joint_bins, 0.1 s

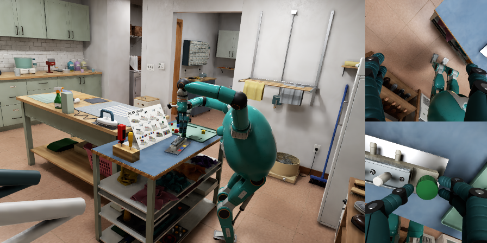R joints 96 61 -65 116 88 -91 159, 454 -140 911, 6 1 -100, 11 -99 0, 39, tips 0 -29 145, 12 27 146, -12 28 147. L joints 22 136 7 91 -45 95 -58, 398 425 1156, 0 0 -100, 35 -94 1, 126, tips 0 75 145, 12 -74 147, -12 -74 147. Torso joints 427. Base. Camera 197 1747 1597, 14 -95 -29, -98 -16 7

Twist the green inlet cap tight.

126 130 129 129 129 129 94 79 128 128 128 128 128 128 128 128 128 128 128 128 128 128 128 128 255 128 128 128 128 128 128 128 128 128 128 128 128 128
